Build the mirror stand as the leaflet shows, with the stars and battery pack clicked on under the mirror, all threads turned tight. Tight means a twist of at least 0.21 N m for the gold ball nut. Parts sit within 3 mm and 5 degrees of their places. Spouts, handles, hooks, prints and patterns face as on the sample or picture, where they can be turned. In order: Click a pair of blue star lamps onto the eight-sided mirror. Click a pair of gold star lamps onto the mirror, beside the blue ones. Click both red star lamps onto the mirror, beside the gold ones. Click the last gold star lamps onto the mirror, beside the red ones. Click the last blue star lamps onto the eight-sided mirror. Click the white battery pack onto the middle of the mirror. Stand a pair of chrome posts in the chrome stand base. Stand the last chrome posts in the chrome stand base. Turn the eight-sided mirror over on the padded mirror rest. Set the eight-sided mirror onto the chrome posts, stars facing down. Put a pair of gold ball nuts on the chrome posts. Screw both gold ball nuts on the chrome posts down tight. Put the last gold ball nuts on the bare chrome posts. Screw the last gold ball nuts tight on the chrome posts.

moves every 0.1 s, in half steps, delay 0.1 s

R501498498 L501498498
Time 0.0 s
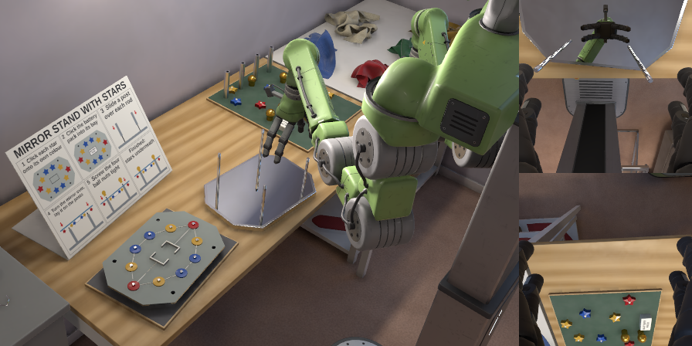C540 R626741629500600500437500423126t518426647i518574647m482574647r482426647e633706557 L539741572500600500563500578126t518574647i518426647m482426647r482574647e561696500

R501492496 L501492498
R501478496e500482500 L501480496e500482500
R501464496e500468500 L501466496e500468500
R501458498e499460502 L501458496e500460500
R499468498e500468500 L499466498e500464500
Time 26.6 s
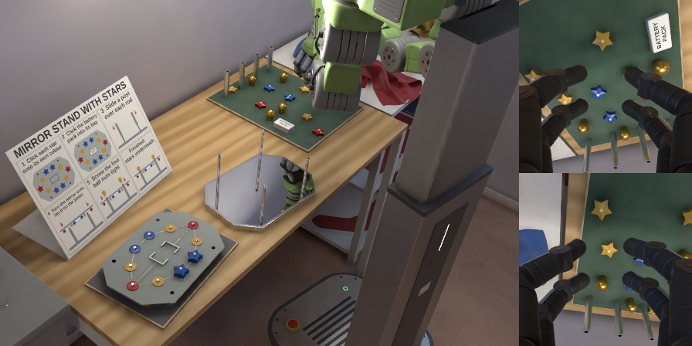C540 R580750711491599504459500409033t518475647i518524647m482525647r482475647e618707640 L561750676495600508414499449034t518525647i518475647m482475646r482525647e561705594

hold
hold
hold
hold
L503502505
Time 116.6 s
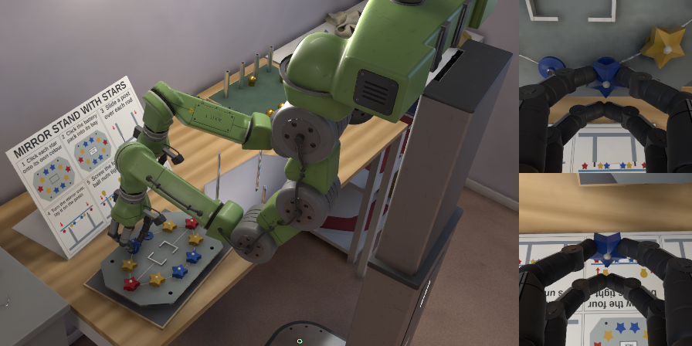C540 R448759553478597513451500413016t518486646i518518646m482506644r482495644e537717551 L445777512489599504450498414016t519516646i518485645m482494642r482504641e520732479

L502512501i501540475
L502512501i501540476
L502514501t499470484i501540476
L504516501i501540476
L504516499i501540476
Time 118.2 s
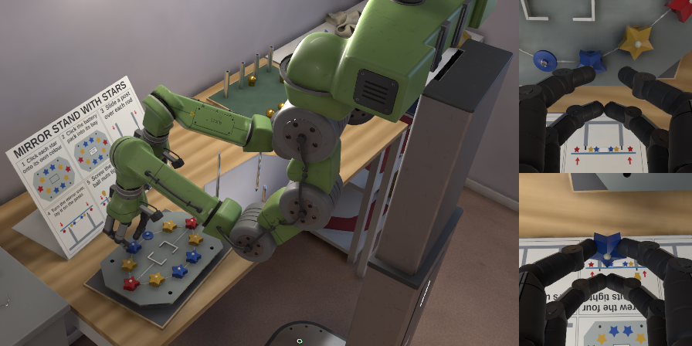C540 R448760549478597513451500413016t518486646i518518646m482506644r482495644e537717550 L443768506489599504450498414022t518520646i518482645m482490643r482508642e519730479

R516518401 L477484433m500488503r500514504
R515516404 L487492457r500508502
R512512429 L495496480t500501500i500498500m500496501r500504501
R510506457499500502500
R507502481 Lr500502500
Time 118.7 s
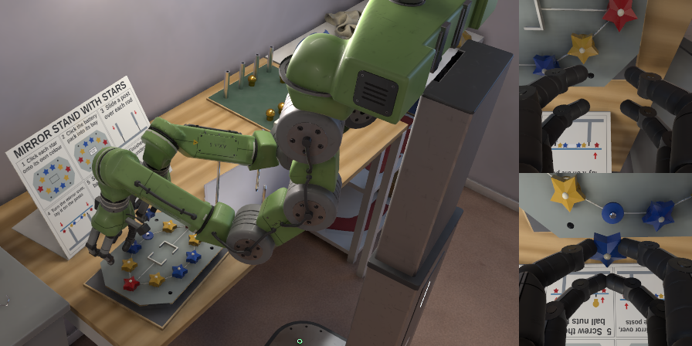C540 R452764526478596514450501413016t518486646i518518646m482506644r482495644e539717540 L439765493489599504450498414033t518525647i518476646m482476646r482524646e517728476

hold
R502498499
L502498501
hold
hold
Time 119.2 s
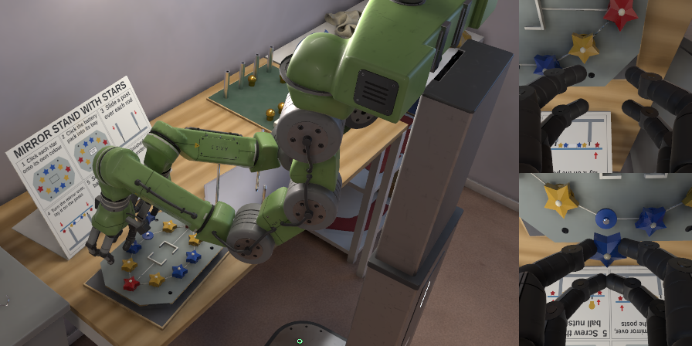C540 R452764524477596514451501413016t518486646i518518646m482506644r482495644e539717539 L439765494489599504450498414035t518525647i518475646m482476646r482525646e517728476

R503516503500498500500
R503534503
R503546503
R502548501
R502538501
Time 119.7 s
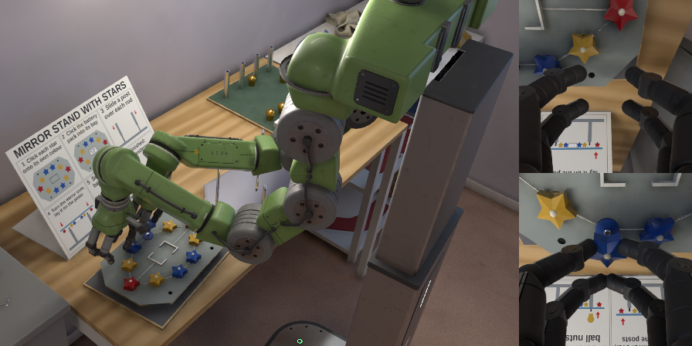C540 R452774525477596514451501413016t518486646i518518646m482506644r482495644e540719539 L439765494489599504450498414035t518525647i518475646m482476646r482525646e517728476

R502522501t500517492i500475489m500484491r500516491
R502516501i500477490m500486492r500514492
R504514501t500514494i500479492m500488494r500512494
R502512501
R504516501t500516493i500477491m500486493r500514493
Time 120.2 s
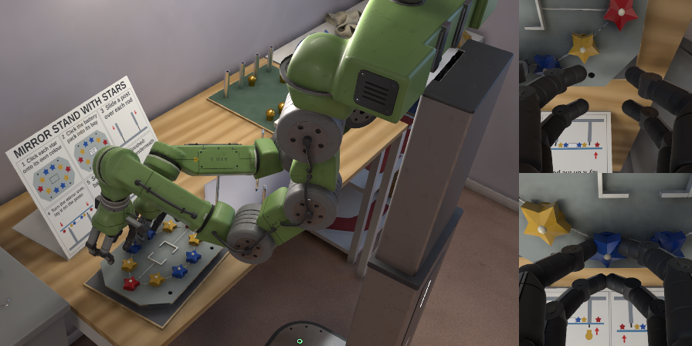C540 R452778525477596514451501413016t518486646i518518646m482506643r482495643e540719539 L439765494489599504450498414035t518525647i518475646m482476646r482525646e517728476

R504516501t500519491i500473488m500482490r500518490
R504518501t500522489i500469485m500478487r500521487
Rt500525487i500466482m500475484r500525484
Rt500527485i500463480m500472481r500528481
Rt500530482i500460476m500469477r500531477
Ri500460477m500469478
Rt500523488i500468484m500475485r500524484 Lt500503500i500497500m500496500r500503500
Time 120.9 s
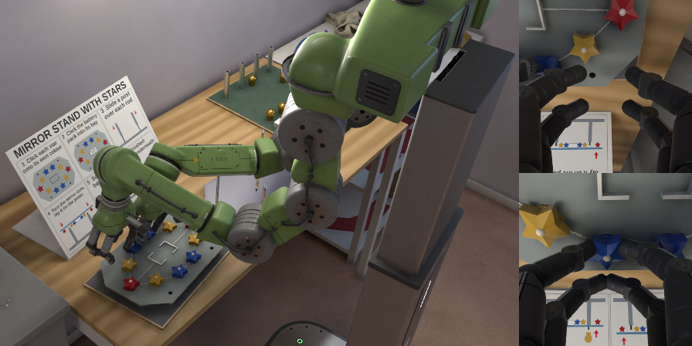C540 R452779524477596513451500413015t518486645i518518645m482505643r482496643e540719539 L439765494489599504450498414035t518525647i518475646m482476646r482525646e517728476

R504504501t500508497i500488496m500491496r500509496 Lt500505500i500495500m500494500r500505500
R506492502t500499500i500500501m500501500r500500501
R503480503t500499500i500501500m500501500r500499500 Lm500497500
R505464505t500498500i500501500m500501500r500498500 L504494501
R511448526t500498500i500501499m500501499r500498499 L506480502
R519446551t500497501i500502500m500506501r500494501 L506462502
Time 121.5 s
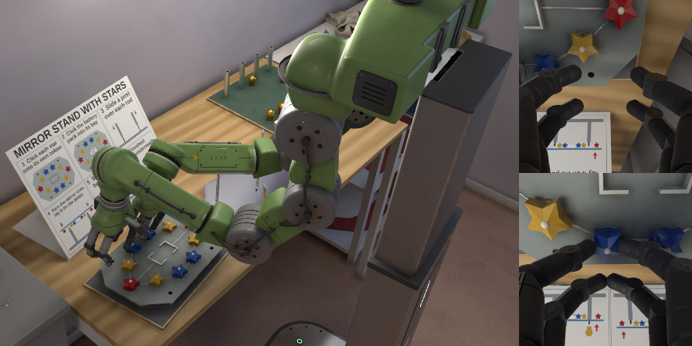C540 R452775525477596514451501413019t518485646i518519646m482508644r482494644e540719540 L438765494489599504450498414044t518530647i518470646m482470646r482530646e517728476

R527462580t500492500i500508500m500514502r500485502 L509442511
R531482602t500487501i500513501m500519503r500480503 L518430526
R534492614t500489500i500510500m500516502r500483502e518514526 L536444556e511458512
R534492614i500505500r500489501e527522543 L553466584e527458514
R536494614i500499500m500505500e530518542 L563484599501500498500
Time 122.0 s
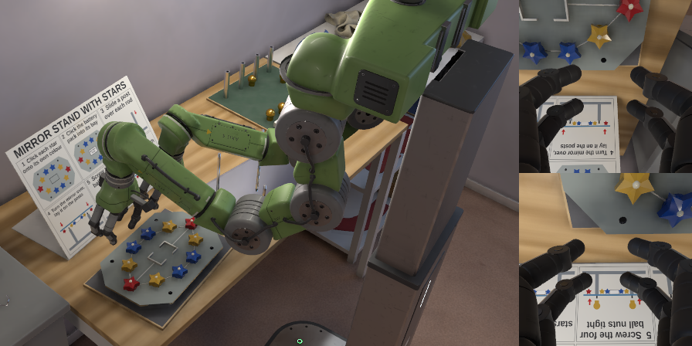C540 R458767547477596513451501413042t518472647i518530647m482525646r482476646e547724549 L442751500489599504450498414044t518530647i518470646m482470646r482530646e517722478

R537496612i500499500 L566494604
R535494612 L566498606
R533494611r500499500 L566502606502502499500
R533492611 L564500603
R535494612 L566500604
